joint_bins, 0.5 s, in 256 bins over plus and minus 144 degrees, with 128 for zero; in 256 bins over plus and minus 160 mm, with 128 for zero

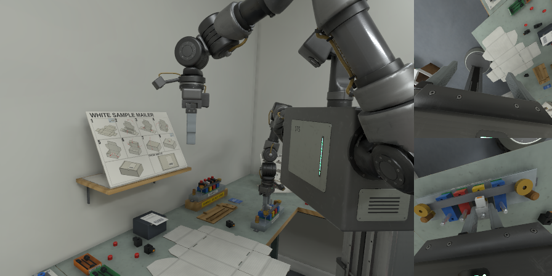R joints 49 112 -129 115 -12 -11 119, 23 -606 82, 0 -1 -100, 65 76 0, 24. L joints 155 -6 -135 96 -27 59 -160, 457 9 531, 0 0 -100, 0 -100 0, 110. Torso joints 847. Camera 467 640 605, -8 -99 -12, -100 8 3

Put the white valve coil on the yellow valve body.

128 128 128 128 128 128 128 91 128 128 128 128 128 128 128 255 128
